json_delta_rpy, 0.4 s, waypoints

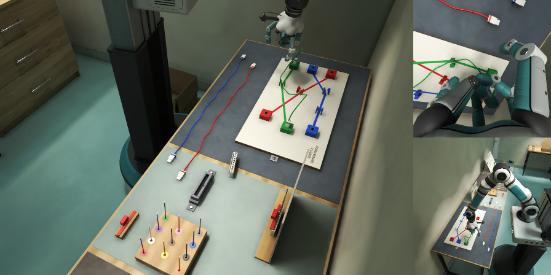R 482 51 912, -11 10 -99, 70 72 0, 20, tips 0 29 98, 56 -18 147, 6 -11 116, -5 -12 115, -56 -18 147. Base. Camera 511 -1080 1582, -19 65 -73, 96 28 -1

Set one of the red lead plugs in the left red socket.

{"arm": {"position": {"x": -21.6, "y": 5.5, "z": -1.2}, "rotation": {"roll": 3.2, "pitch": 7.1, "yaw": -26.3}, "grip": 0.16, "thumb": {"thumb_x": 0.0, "thumb_y": -0.5, "thumb_z": 2.1}, "index": {"index_x": 0.0, "index_y": -0.4, "index_z": -0.2}, "middle": {"middle_x": -15.2, "middle_y": -2.4, "middle_z": -16.0}, "ring": {"ring_x": 15.1, "ring_y": -2.0, "ring_z": -16.5}, "little": {"little_x": 0.3, "little_y": -0.3, "little_z": -0.1}}, "base": {"forward": -0.2, "left": -0.1, "turn_left": 0.0}}
